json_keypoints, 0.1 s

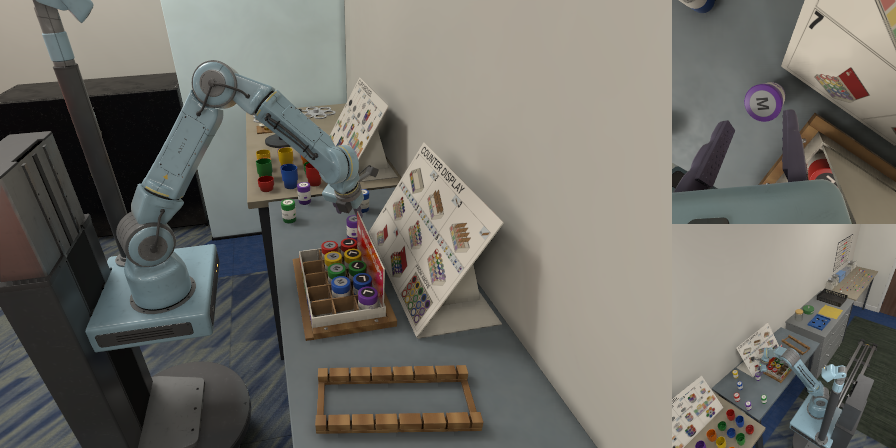R 596 36 95, 30 29 -91, 71 -70 1, 53. Base. Camera 388 -971 694, 12 84 -52, 98 -17 -4
{"arm": {"points": [560.6, 2.1, 204.1, 569.8, 62.1, 94.3, 622.2, 10.6, 95.2]}, "base": [0.0, 0.0, 0.000]}

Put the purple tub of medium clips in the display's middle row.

{"arm": {"points": [568.2, 6.1, 204.1, 577.8, 66.3, 94.5, 630.3, 14.9, 95.4]}}
